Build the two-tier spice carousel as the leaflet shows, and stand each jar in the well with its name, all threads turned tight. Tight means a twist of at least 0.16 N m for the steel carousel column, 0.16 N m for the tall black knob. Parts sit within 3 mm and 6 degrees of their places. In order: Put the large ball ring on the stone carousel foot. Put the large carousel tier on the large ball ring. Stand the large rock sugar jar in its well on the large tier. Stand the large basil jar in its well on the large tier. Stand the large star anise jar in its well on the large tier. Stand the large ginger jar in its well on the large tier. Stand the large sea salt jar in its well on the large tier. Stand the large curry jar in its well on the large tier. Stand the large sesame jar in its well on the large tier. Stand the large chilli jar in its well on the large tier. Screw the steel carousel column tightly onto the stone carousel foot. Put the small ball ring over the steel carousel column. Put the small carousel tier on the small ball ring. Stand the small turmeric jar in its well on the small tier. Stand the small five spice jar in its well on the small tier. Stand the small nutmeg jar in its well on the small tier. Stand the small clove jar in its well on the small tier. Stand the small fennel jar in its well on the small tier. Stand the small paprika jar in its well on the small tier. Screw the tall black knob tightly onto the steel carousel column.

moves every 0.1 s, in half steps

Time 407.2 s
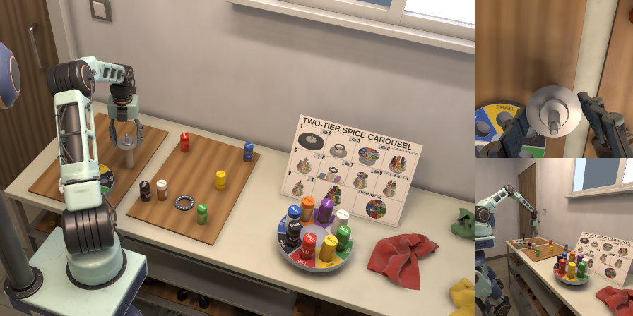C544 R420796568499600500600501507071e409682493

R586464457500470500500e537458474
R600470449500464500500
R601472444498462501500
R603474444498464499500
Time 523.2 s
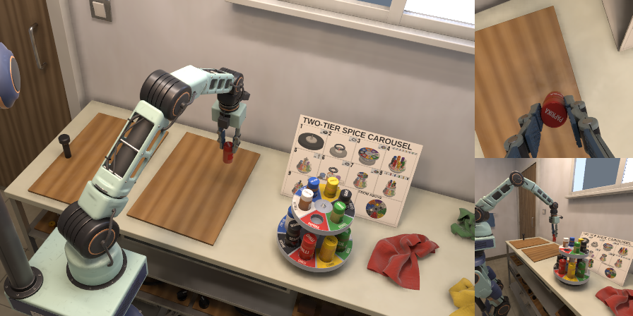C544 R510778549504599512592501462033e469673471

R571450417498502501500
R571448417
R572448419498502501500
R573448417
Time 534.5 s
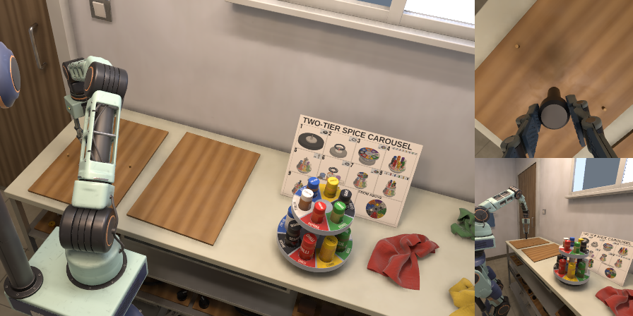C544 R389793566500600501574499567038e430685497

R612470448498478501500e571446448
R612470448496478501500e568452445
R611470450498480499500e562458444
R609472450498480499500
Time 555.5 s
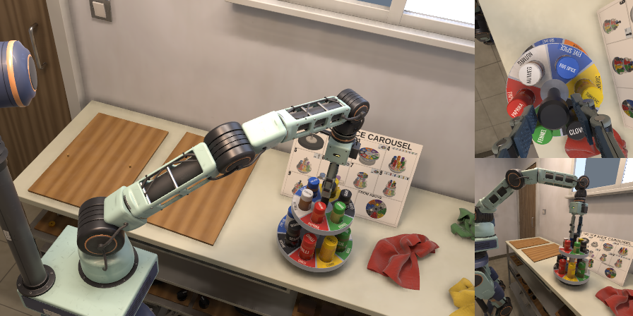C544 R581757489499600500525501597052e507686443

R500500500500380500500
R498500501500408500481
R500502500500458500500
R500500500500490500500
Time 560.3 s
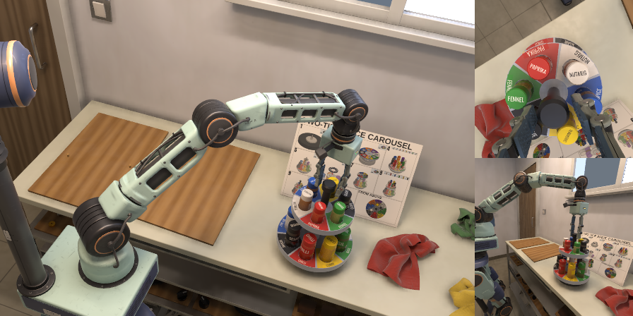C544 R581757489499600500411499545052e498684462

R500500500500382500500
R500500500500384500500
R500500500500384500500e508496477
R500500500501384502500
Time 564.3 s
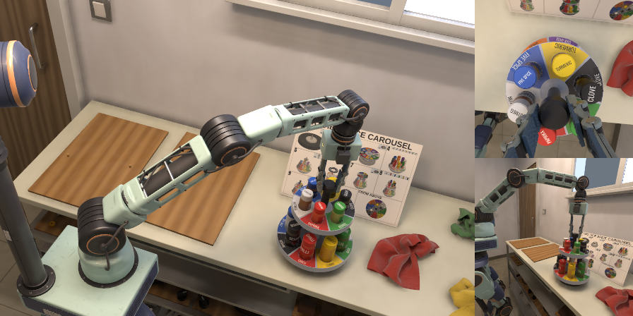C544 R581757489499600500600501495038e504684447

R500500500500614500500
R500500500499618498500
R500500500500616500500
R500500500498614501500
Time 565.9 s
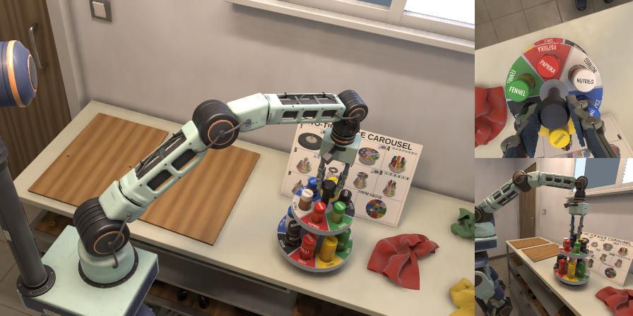C544 R581757489500600500411500545038e498684460

R501498502500618500500
R501498502500606500500
R500498500500568500500
R500498500500524500500
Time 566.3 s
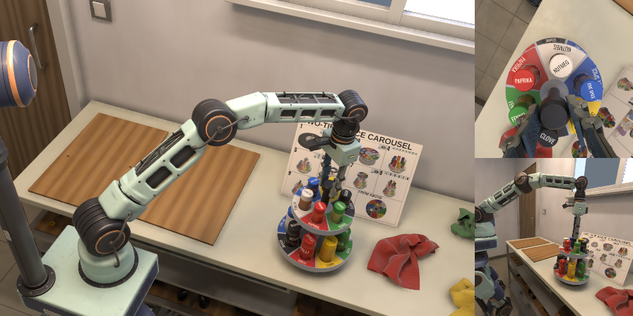C544 R581757489499600500453500588038e497685463

hold
hold
R500498500500508500500
R500498500500514500500
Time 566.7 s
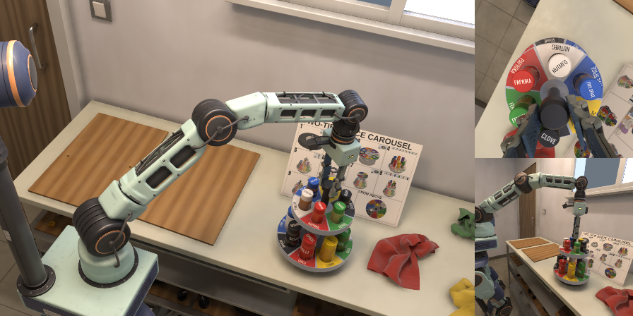C544 R581757489499600500456500590038e497685463

R500498500500514500500
R500498500500512500500
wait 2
R500498500500504500500
hold
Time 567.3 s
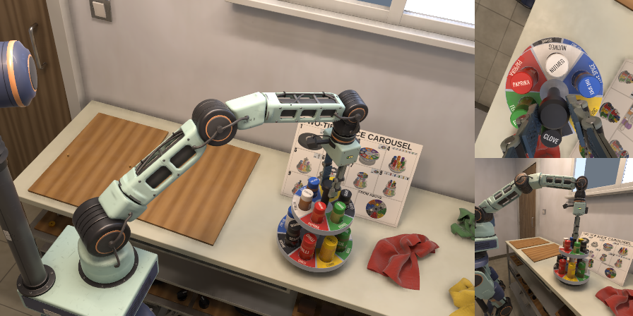C544 R581757489499600500461500592038e497685464

R500498500500504500518
hold
hold
hold
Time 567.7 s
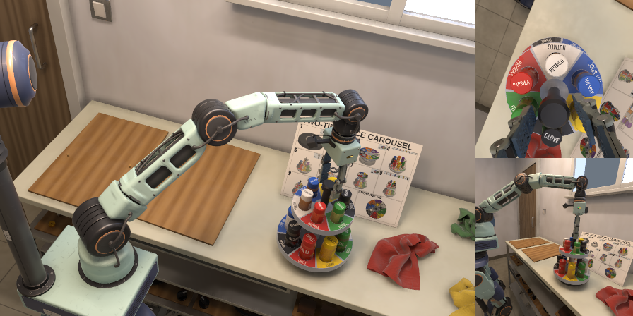C544 R581757489499600500462500593056e497685464

hold
hold
R496486499
R493460498
R470444487500500500514
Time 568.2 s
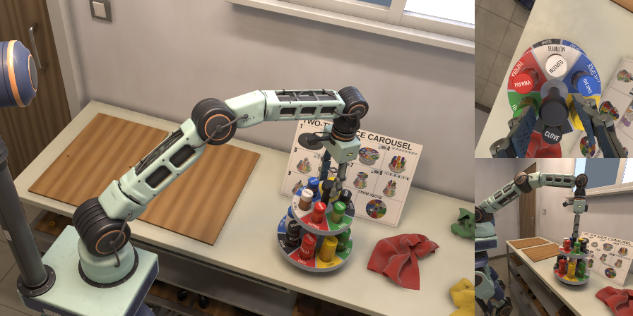C544 R580755489499600500463500593056e496684463

R430450469
R400456458
R391458454
R405468461
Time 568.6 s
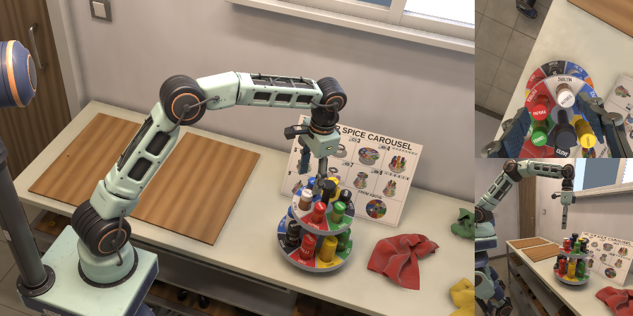C544 R561743480500600501463500593070e477664458

R430478471
R458488482
R483494492
hold
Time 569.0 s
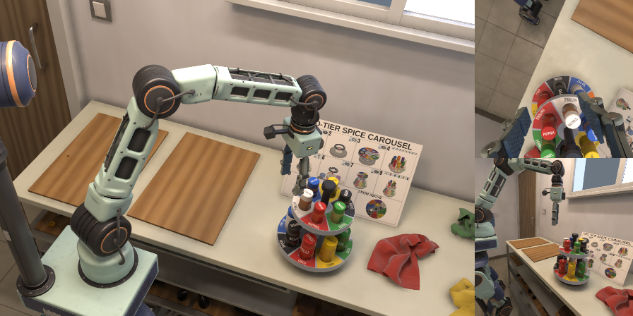C544 R551740476500600500463500593070e467658453

hold
hold
hold
hold
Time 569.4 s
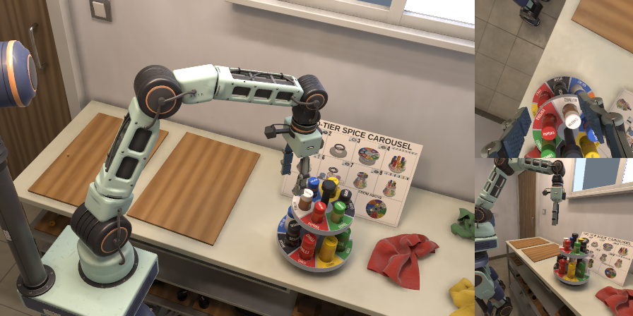C544 R551740476499600500463500593070e467658453

hold
hold
hold
hold
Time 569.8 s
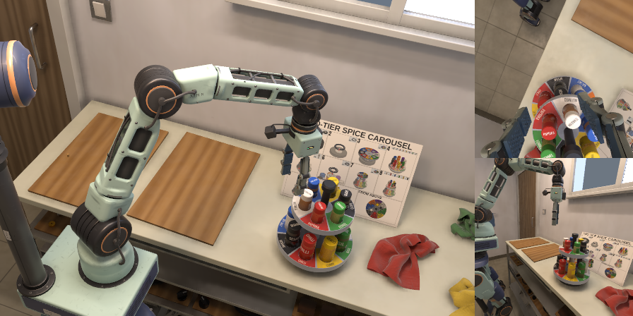C544 R551740476499600500463500593070e467658453

hold
hold
hold
hold
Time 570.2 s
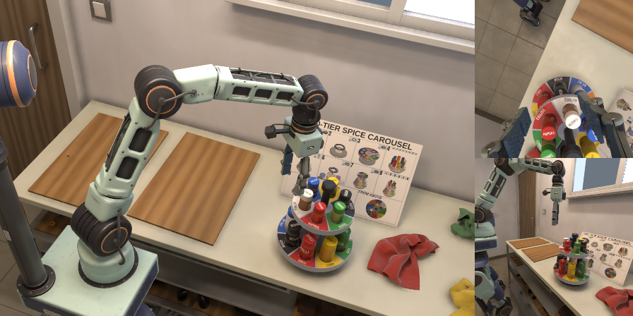C544 R551740476499600500463500593070e467658453

done
